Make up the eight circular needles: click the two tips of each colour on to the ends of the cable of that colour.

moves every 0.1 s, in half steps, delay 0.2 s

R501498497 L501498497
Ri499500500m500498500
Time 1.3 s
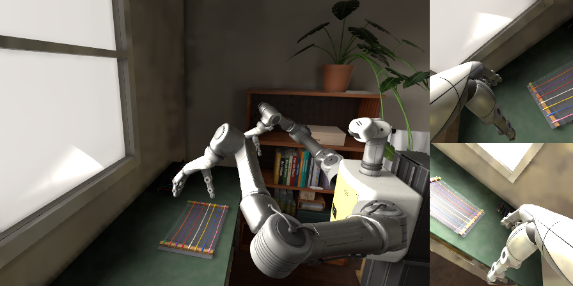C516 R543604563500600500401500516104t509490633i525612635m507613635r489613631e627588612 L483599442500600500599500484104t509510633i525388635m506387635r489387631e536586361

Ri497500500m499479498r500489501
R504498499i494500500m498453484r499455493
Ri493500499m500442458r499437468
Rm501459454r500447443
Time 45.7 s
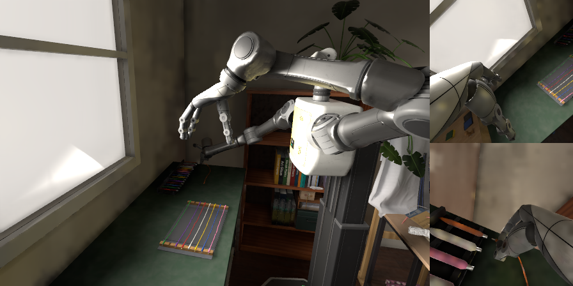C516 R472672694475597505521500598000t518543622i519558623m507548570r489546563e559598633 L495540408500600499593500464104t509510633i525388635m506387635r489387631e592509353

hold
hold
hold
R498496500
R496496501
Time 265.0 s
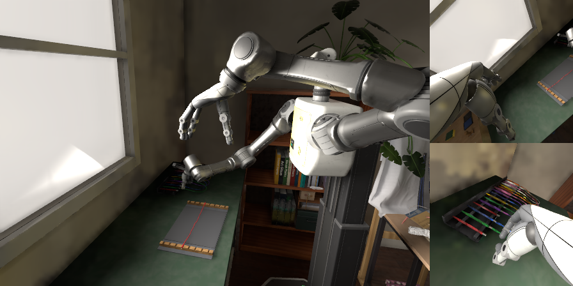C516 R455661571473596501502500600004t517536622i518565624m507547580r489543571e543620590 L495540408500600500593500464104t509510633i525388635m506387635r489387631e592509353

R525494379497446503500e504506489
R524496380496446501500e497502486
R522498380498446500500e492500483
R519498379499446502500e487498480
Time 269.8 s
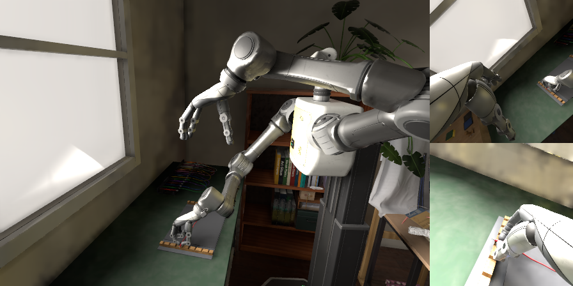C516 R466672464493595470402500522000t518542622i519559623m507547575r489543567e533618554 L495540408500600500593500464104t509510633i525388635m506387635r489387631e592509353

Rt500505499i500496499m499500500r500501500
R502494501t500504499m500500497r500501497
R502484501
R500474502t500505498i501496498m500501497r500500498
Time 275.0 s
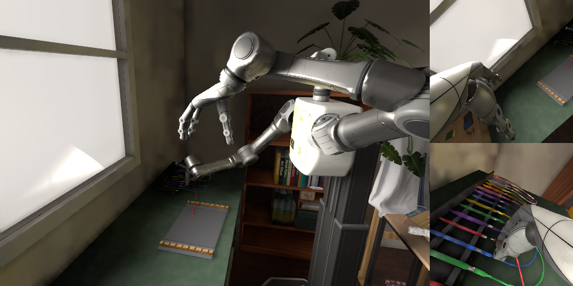C516 R457671603475597506522500598000t518543622i520558624m507549567r489546561e548620600 L495540408500600500593500464104t509510633i525388635m506387635r489387631e592509353

Rt500505498i501496498m500499502
R500500500
R496500499
R494498499
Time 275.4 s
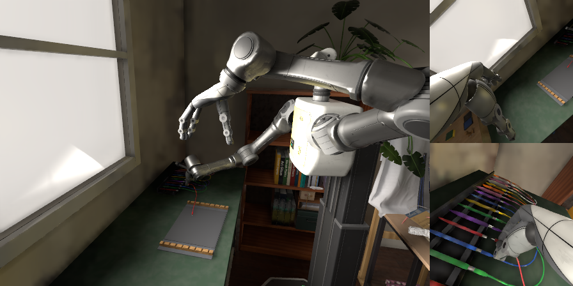C516 R457671603475597506522500598000t518543622i519558623m507548570r489546562e548620600 L495540408500600500593500464104t509510633i525388635m506387635r489387631e592509353

R496498501
R499498502
hold
hold
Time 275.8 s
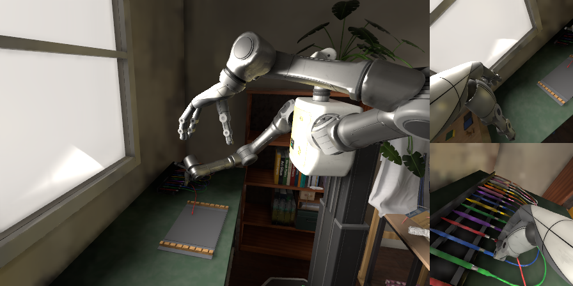C516 R455671602475597506522500598000t518543622i520558623m507548570r489546562e547619599 L495540408500600500593500464104t509510633i525388635m506387635r489387631e592509353

hold
hold
R500500500
R496500501
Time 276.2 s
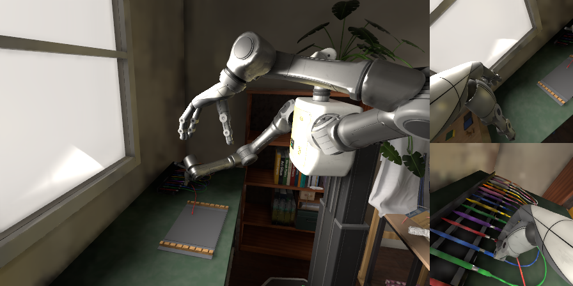C516 R455671602475597506522500598000t518543622i520558623m507548570r489546562e547619599 L495540408500600500593500464104t509510633i525388635m506387635r489387631e592509353

R494498501
R495498503
hold
R499498502t500505498r500499501
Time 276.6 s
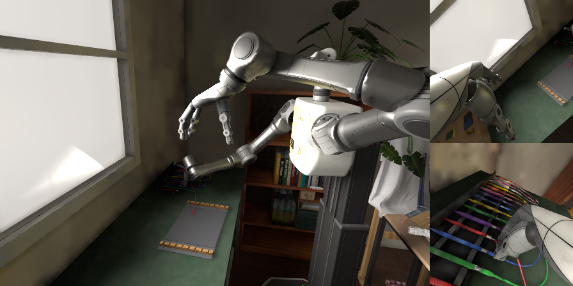C516 R454671603475597506522500598000t518543622i520558623m507548570r489546562e546619598 L495540408500600500593500464104t509510633i525388635m506387635r489387631e592509353

Rt500506498i501494498m500501500
Rt500507497i501493497m500501499r500500499
Rt500509496i501492496m500501498
R502498501t500510496i501491496
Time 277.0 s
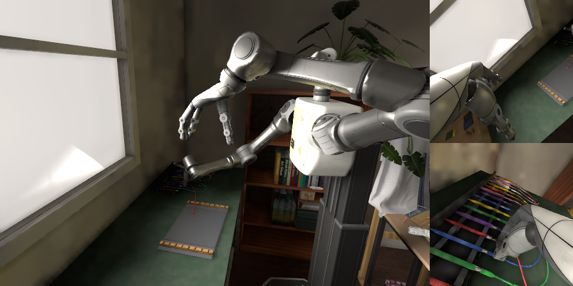C516 R454671603475597506522500598000t518543623i520558624m507548570r489545562e546619598 L495540408500600500593500464104t509510633i525388635m506387635r489387631e592509353

R504498501t501510495i502491495r500501499
R508498500t501510496
R510498500t500507497i501494497
Rt500505498i500496498
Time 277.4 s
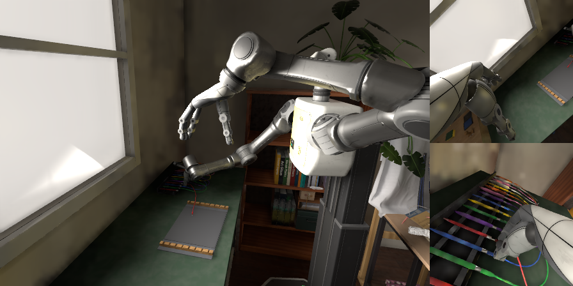C516 R454671602475597506521500598000t518543623i520558624m507549568r489546560e546619598 L495540408500600500593500464104t509510633i525388635m506387635r489387631e592509353

R504500501t500505498m500500501r500499501
Rt500505498r500499502
Rt500505497m500499502
R502498501
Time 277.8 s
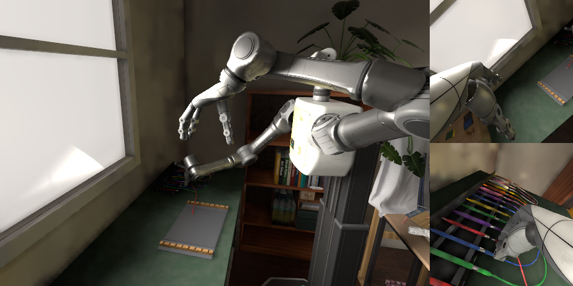C516 R455671602475597506522500598000t518543623i519558624m507549568r489546561e547619598 L495540408500600500593500464104t509510633i525388635m506387635r489387631e592509353

R500496502
R497496505
R495498503
R495498503
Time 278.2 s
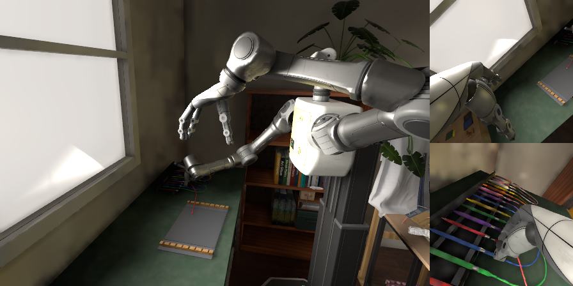C516 R455671603475597506522500598000t518542622i519558623m507548570r489546562e547619599 L495540408500600500593500464104t509510633i525388635m506387635r489387631e592509353

R497498503t500506498i501497499
R499498502
Rt500506498
Rt500507498i500495498
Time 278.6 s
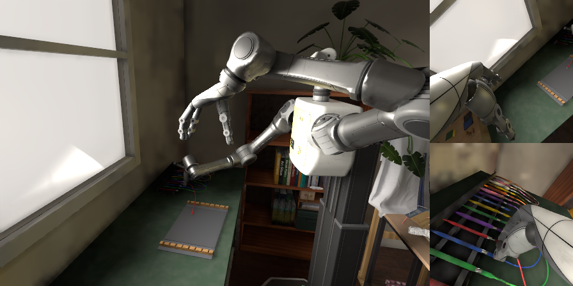C516 R454671603475597506522500598000t518542622i520558623m507548570r489546562e546619598 L495540408500600500593500464104t509510633i525388635m506387635r489387631e592509353

Rt500508497i500493497m500501499r500500499
Rt501515493i502487492m500501500r501500500
R499498502t503524487i505479485
R495498503t504531482i506473479
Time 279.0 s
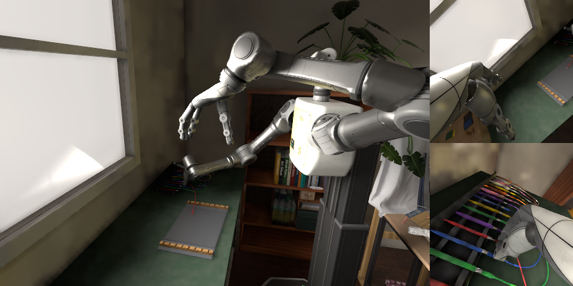C516 R454671603475597506522500598000t518543623i519558624m507548569r489546562e546619598 L495540408500600500593500464104t509510633i525388635m506387635r489387631e592509353

R492498502t504530482m500500499r499500499
R490498502t504531482i506472479
R489498505t504531481m500500498r499501499
R487498505t504531481r500501499
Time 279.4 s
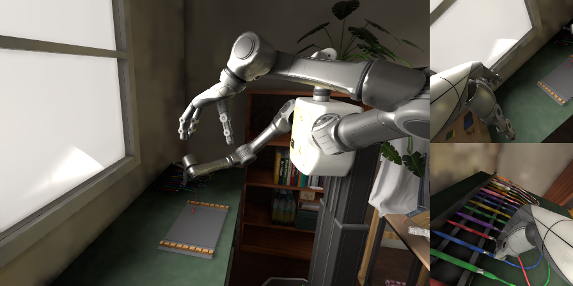C516 R453671603475597506522500598000t518543623i519558624m507549569r489546562e545618598 L495540408500600500593500464104t509510633i525388635m506387635r489387631e592509353

R482498504t504531481
R486500503t504531481
Rt504531482
Rt504531482
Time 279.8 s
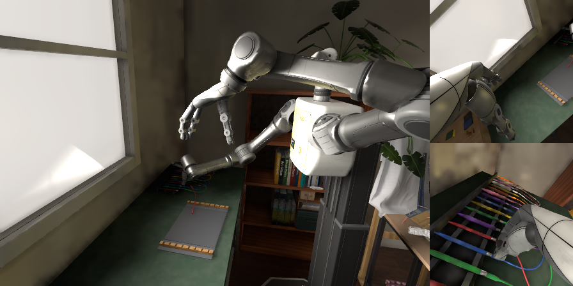C516 R451671604476597506522500598000t518544623i519558624m507549568r489547560e543617597 L495540408500600500593500464104t509510633i525388635m506387635r489387631e592510353

Rt504531481
Rt504531481
R496498501t504530481
R504496499t504528484i506474481
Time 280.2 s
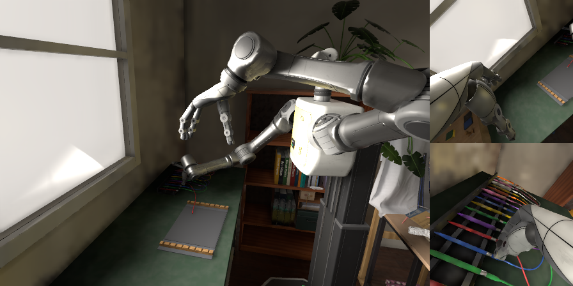C516 R451671604475597506522500598000t518544623i519558624m507549568r489547560e543617597 L495540408500600500593500464104t509510633i525388635m506387635r489387631e592510353

R508498500t501513494i502487493e504498507
Rt500499500i500500501
Ri500501500
Rt500499500
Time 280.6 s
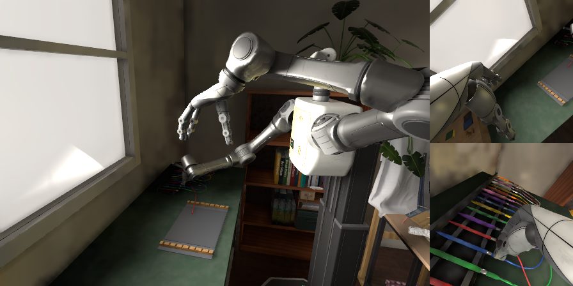C516 R452671603475597506521500598000t518544623i519558624m507549568r489547560e544618598 L495540408500600500593500464104t509510633i525388635m506387635r489387631e592509353

Ri500502500
Rt500498500i500502500
Rt499494500i499506500m500500502r500499503
Rt499494499m500499507r500499505
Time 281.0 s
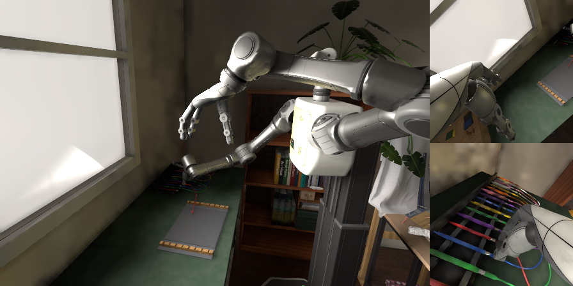C516 R452671603475597506521500598000t518542623i519559624m507549568r489547560e544617598 L495540408500600500593500464104t509510633i525388635m506387635r489387631e593509354

Rm500498508r500499506
Rm500499508r500499506
Rm500500506r500499505
Rm500500502r500498504
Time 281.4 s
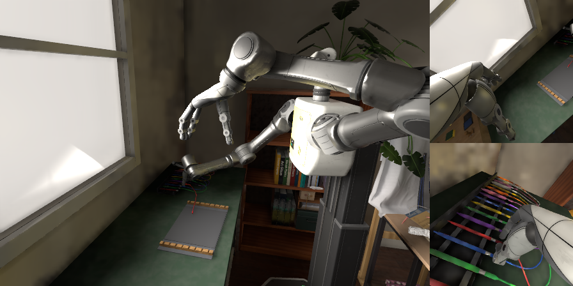C516 R452671603475597506521500598003t517536622i518565624m507547575r489546566e544617598 L495540408500600500593500464104t509510633i525388635m506387635r489387631e592509353

R502492501m500500502
R502482500
R505474497
R512472491
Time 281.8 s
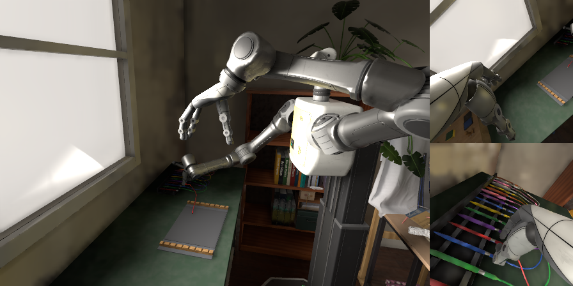C516 R452670603475597506522500598004t517536622i518565624m507546579r489543571e544617598 L495540408500600500593500464104t509510633i525388635m506387635r489387631e592509353

R520472479500484502500
R526472461500462502500
R531476446499448502500e543504545
R531480437499440502500e542498548
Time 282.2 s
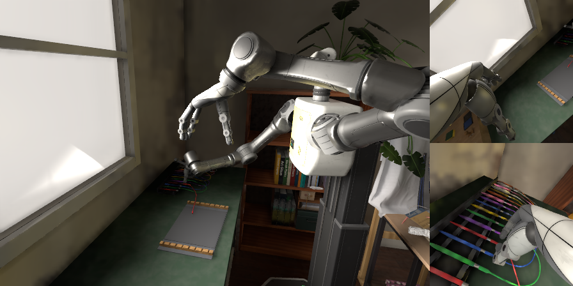C516 R455664599474596504513500599004t517536622i518565624m507547579r489543571e547618600 L495540408500600500593500464104t509510633i525388635m506387635r489387631e592509353

R529486432499438502500e539494544
R527492428499436502500e534492541
R522496427499436502500e527488539
R522498427497436503500
